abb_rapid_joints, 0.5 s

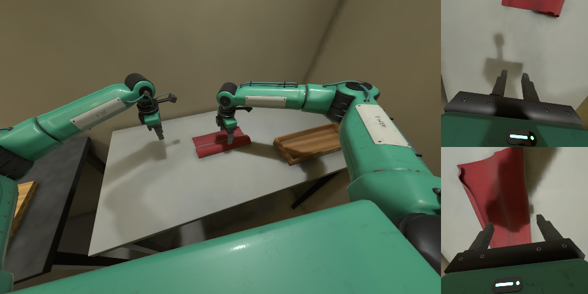R joints 87 35 -96 96 87 -82 -36, 608 -153 79, 1 0 -100, -99 -13 -1, 87. L joints 82 32 -80 93 -97 96 -23, 625 134 132, 0 0 -100, -99 -13 0, 30. Torso joints 644. Base. Head -13 50. Camera 131 -17 581, 62 -14 -77, -22 -98 0
T_ROB_R: MoveAbsJ [87.3,35.4,-95.9,96.2,86.6,-82.4,-36.2], vmax, fine, tool0;
T_ROB_R: g_MoveTo 87.4;
T_ROB_L: MoveAbsJ [81.7,31.6,-79.9,92.5,-97.3,95.7,-22.8], vmax, fine, tool0;
T_ROB_L: g_MoveTo 29.8;
Set_torso [644.2];
Set_base [0.0,0.0,0.0];
Set_head [-12.8,49.9];

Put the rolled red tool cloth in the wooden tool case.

T_ROB_R: MoveAbsJ [86.7,34.9,-95.8,97.4,87.0,-82.6,-34.5], vmax, fine, tool0;
T_ROB_L: MoveAbsJ [81.7,31.5,-80.0,92.3,-97.2,95.8,-22.8], vmax, fine, tool0;
